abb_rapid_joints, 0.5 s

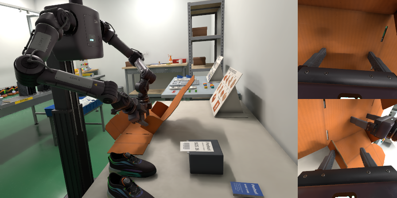R joints 4 50 -39 97 -36 3 86, 416 -121 896, 30 72 -62, -23 69 69, 64. L joints 43 21 -83 81 -66 -42 138, 375 48 815, 4 0 -100, -2 100 0, 110. Torso joints 884. Base. Camera 674 -1042 1224, -24 94 -23, 97 23 -7
T_ROB_R: MoveAbsJ [4.3,50.5,-38.9,97.1,-35.9,2.7,85.8], vmax, fine, tool0;
T_ROB_R: g_MoveTo 64.5;
T_ROB_L: MoveAbsJ [42.9,21.2,-83.1,80.6,-65.8,-41.8,138.1], vmax, fine, tool0;
T_ROB_L: g_MoveTo 109.9;
Set_torso [884.0];
Set_base [0.0,0.0,0.0];

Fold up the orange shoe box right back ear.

T_ROB_R: MoveAbsJ [19.6,33.0,-46.6,82.9,-46.6,-13.2,93.1], vmax, fine, tool0;
T_ROB_R: g_MoveTo 64.4;
T_ROB_L: MoveAbsJ [42.4,20.7,-84.1,79.0,-62.9,-42.0,136.2], vmax, fine, tool0;
T_ROB_L: g_MoveTo 110.0;
Set_torso [882.9];
Set_base [-0.1,0.2,0.0];
